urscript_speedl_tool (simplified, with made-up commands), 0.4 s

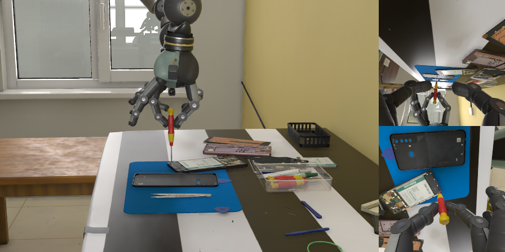R -36 246 1133, -10 99 4, -100 -10 -2, 6, tips 0 -12 144, 23 78 145, 0 11 146, -23 78 145. L -33 263 1324, 4 71 -71, 100 0 5, 29, tips 0 24 129, 23 -102 129, 0 -23 131, -23 -103 129. Base. Camera 1051, 0 22 97, 100 0 0

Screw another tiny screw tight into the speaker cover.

right: speedl(in_tool([0.002, 0.004, -0.001, -0.11, 0.21, -2.15]), a=5)
right: rq_move(255)
right: set_thumb([0.000, 0.000, 0.000])
right: set_index([0.000, 0.000, 0.000])
right: set_middle([0.000, 0.000, 0.000])
right: set_ring([0.000, 0.000, 0.000])
left: speedl(in_tool([0.000, 0.000, 0.000, 0.00, 0.00, 0.00]), a=5)
left: rq_move(196)
left: set_thumb([0.000, 0.000, 0.000])
left: set_index([0.000, 0.000, 0.000])
left: set_middle([0.000, 0.000, 0.000])
left: set_ring([0.000, 0.000, 0.000])
set_base([0.000, 0.000, 0.000])
